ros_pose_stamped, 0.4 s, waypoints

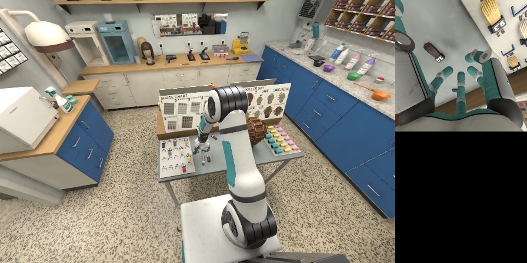R 564 37 69, 11 -1 -99, 99 -10 11, 93, tips 0 -119 127, 26 -8 146, 13 18 147, -13 18 147, -25 -8 147. Base. Head -11 48. Camera 20 173 906, 65 -13 -75, -19 -98 0
pose: {position: {x: 0.5637, y: 0.0374, z: 0.0689}, orientation: {x: 0.742, y: 0.668, z: 0.037, w: 0.041}}
gripper: {position: 0.0928}
thumb: {thumb_x: 0.0000, thumb_y: -0.1186, thumb_z: 0.1271}
index: {index_x: 0.0255, index_y: -0.0081, index_z: 0.1463}
middle: {middle_x: 0.0127, middle_y: 0.0183, middle_z: 0.1472}
ring: {ring_x: -0.0131, ring_y: 0.0181, ring_z: 0.1469}
little: {little_x: -0.0254, little_y: -0.0082, little_z: 0.1469}
base: {forward: 0.0000, left: 0.0000, turn_left: 0.000}
head: {pan: -0.188, tilt: 0.841}

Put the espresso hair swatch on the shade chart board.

pose: {position: {x: 0.5383, y: -0.0111, z: 0.0459}, orientation: {x: 0.745, y: 0.665, z: 0.039, w: 0.045}}
gripper: {position: 0.0930}
thumb: {thumb_x: 0.0000, thumb_y: -0.1186, thumb_z: 0.1274}
index: {index_x: 0.0257, index_y: -0.0080, index_z: 0.1462}
middle: {middle_x: 0.0127, middle_y: 0.0182, middle_z: 0.1472}
ring: {ring_x: -0.0130, ring_y: 0.0180, ring_z: 0.1469}
little: {little_x: -0.0258, little_y: -0.0082, little_z: 0.1462}
base: {forward: 0.0001, left: -0.0001, turn_left: 0.000}
